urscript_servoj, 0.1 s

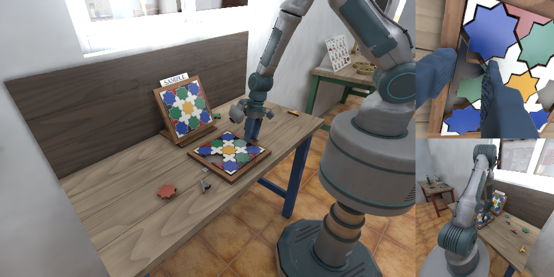R joints -45 38 124 46 18 -18, 323 366 63, -8 23 -97, -31 92 24, 33. Torso joints 245. Base. Camera -362 837 611, 77 -32 -55, -40 -91 -4
servoj([-0.7797, 0.6604, 2.1571, 0.8080, 0.3082, -0.3212])
rq_move(162)
set_torso([0.245])
set_base([0.000, 0.000, 0.0000])

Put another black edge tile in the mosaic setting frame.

servoj([-0.7875, 0.6723, 2.1475, 0.8183, 0.3103, -0.3328])
rq_move(188)
